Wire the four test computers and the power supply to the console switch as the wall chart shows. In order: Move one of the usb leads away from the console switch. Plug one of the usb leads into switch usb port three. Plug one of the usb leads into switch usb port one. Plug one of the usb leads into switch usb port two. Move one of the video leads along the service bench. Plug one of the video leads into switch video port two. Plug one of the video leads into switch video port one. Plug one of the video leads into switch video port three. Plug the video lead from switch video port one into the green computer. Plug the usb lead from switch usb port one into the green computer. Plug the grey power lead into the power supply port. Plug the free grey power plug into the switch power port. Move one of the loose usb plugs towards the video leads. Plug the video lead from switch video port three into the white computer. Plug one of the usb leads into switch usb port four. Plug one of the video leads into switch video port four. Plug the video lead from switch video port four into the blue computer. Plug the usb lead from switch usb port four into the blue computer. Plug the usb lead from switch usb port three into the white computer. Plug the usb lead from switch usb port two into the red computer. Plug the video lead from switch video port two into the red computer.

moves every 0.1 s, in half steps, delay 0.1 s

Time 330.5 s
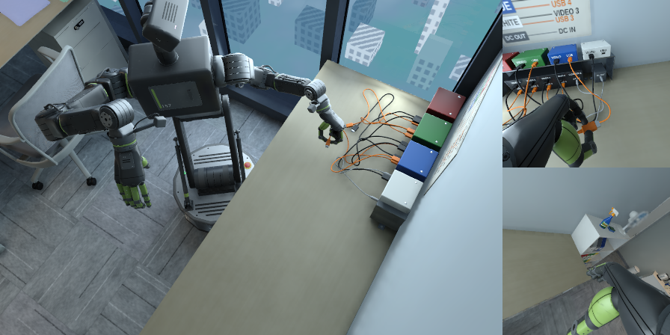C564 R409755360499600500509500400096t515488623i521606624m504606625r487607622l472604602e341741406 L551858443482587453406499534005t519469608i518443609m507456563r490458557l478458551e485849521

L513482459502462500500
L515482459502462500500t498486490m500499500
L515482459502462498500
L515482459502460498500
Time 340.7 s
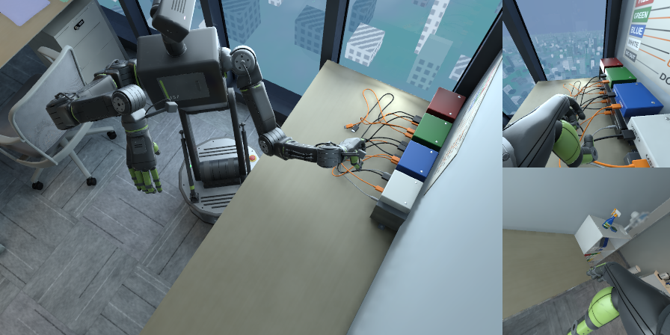C564 R418755374500600500509500400096t515488623i521606624m504606625r487607622l472604602e348740418 L578832417553583482469499405017t517475606i517430608m506456574r490460566l479461560e496838440

B454536500
B459532500
B466526500
B477518501
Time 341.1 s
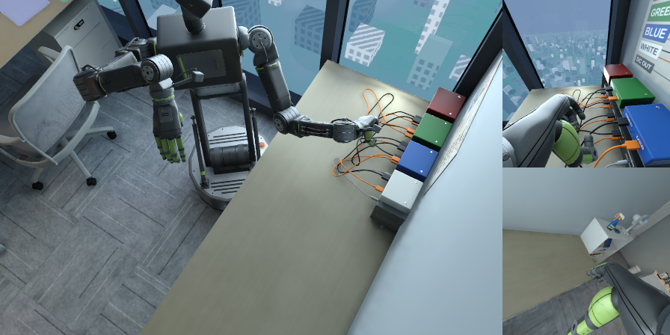C564 R432755395499600500509500400096t515488623i521606624m504606625r487607622l472604602e362741438 L592832438552583482469499405017t517475606i517430608m506456574r490460566l479461560e510837461

B489509501
hold
hold
hold
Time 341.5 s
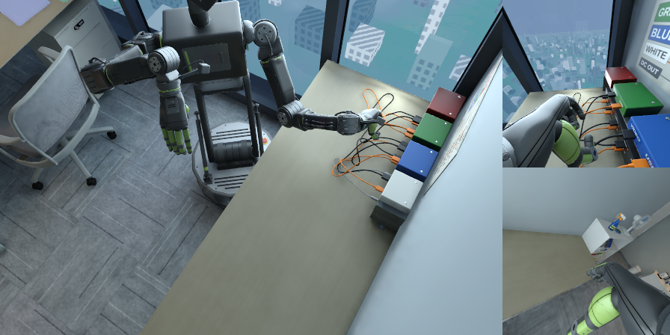C564 R434755399499600500509500400096t515488623i521606624m504606625r487607622l472604602e366741445 L595832442553583482469499405017t517475606i517430608m506456574r490460566l479461560e514837468

hold
hold
hold
hold
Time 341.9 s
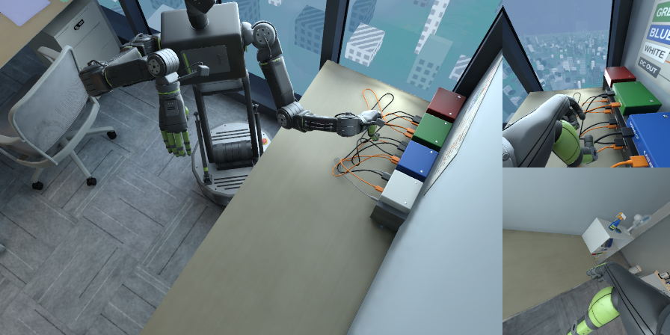C564 R434755399499600500509500400096t515488623i521606624m504606625r487607622l472604602e366740444 L595832442553583483469500405017t517475606i517430608m506456574r490460566l479461560e514837467

hold
hold
L493506513500502502500
L488520529502504506500
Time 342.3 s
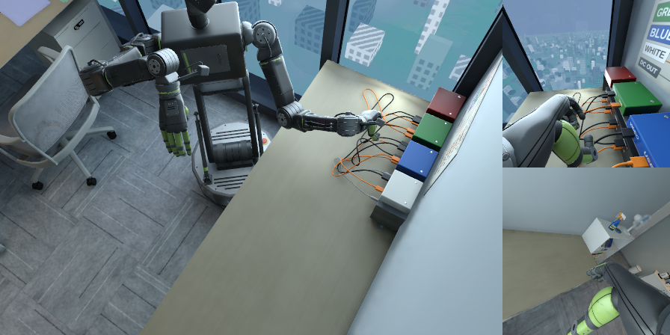C564 R434755398499600500509500400096t515488623i521606624m504606625r487607622l472604602e366741444 L595832442553583483469500405017t517475606i517430608m506456574r490460566l479461560e514837468

L480540550505506512500
R498496506 L471554567505508516500
L466562575505508516500
L462568579507508517500
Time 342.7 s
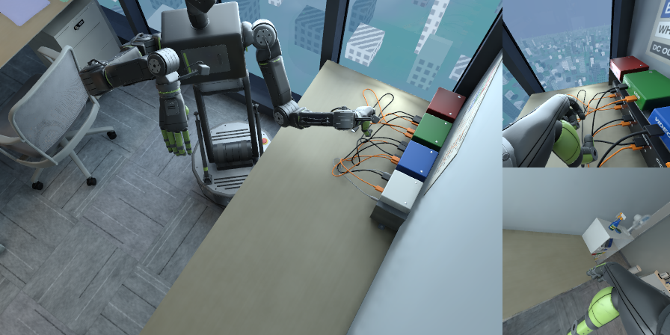C564 R434755399499600500509500400096t515488623i521606624m504606625r487607622l472604602e366740445 L590843453544588483464500407017t517475606i517430608m506456574r490460566l479461560e510844474

L462570579508510519500
L464570579508510519500e467540567
L466570577509508517500
L468574573509508515500
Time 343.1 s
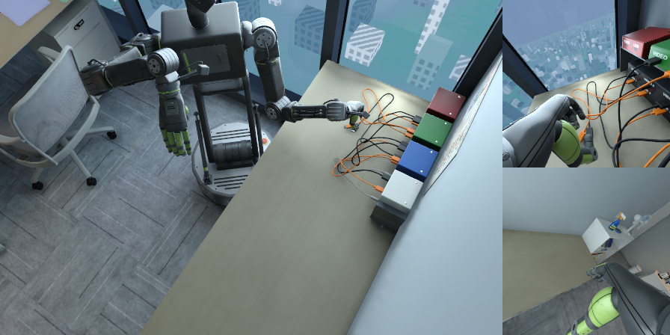C564 R434755399499600500509500400096t515488623i521606624m504606625r487607622l472604602e366740444 L582859470531594485457500410017t517475606i517430608m506456574r490460566l479461560e502854487

L475576558507508511500
L479576544505506510500e472520556
L488558525e487514541
L495534510e494506521
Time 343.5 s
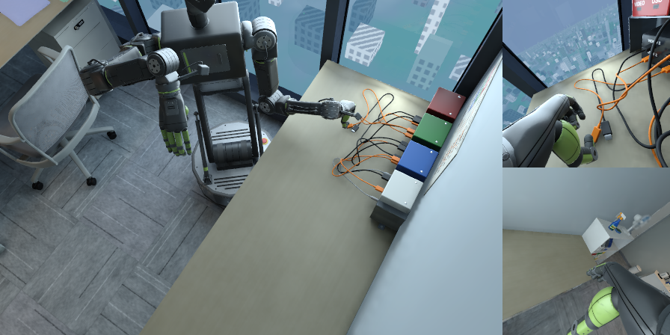C564 R434755399499600500509500400096t515488623i521606624m504606625r487607622l472604602e366740444 L577875481522597488452500412017t517475606i517430608m506456574r490460566l479461560e495860501

L498516502
L498506500
hold
hold
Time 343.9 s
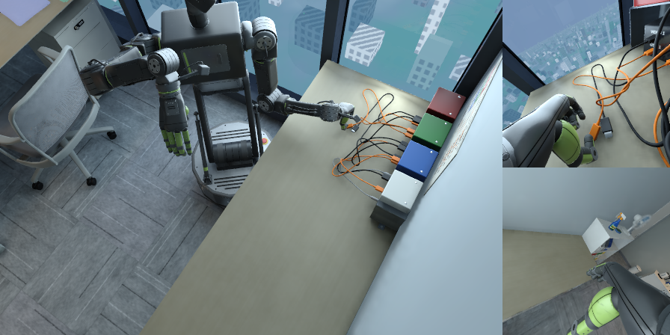C564 R434755399499600500509500400096t515488623i521606624m504606625r487607622l472604602e367740444 L577879481522597488452500412017t517475606i517430608m506456574r490460566l479461560e493861504

L498496502
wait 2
L498498500500498500500
L502498498502490500500
L504498494502480500500
L505500492500476500500
